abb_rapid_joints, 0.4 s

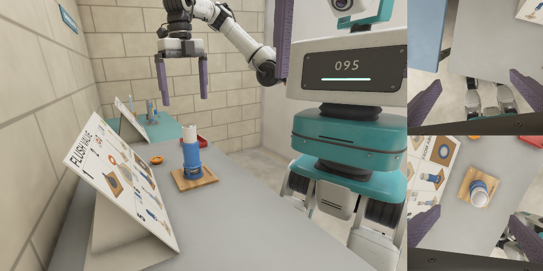R joints -2 133 14 108 -46 85 -61, 360 -360 294, 0 0 -100, -99 10 0, 128. L joints 139 12 -110 73 137 -98 55, 437 49 371, 0 0 -100, 0 -100 0, 128. Torso joints 324. Camera 741 125 383, -64 -70 -33, -72 69 -6
T_ROB_R: MoveAbsJ [-2.5,132.9,14.5,108.3,-46.1,85.5,-60.9], vmax, fine, tool0;
T_ROB_R: g_MoveTo 128.0;
T_ROB_L: MoveAbsJ [138.5,11.5,-110.3,72.6,137.2,-97.7,55.5], vmax, fine, tool0;
T_ROB_L: g_MoveTo 128.0;
Set_torso [324.4];

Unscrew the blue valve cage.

T_ROB_R: MoveAbsJ [-0.4,132.8,10.5,110.6,-46.6,83.1,-16.8], vmax, fine, tool0;
T_ROB_L: MoveAbsJ [138.5,11.5,-110.3,72.4,137.2,-97.8,55.4], vmax, fine, tool0;
Set_torso [323.5];
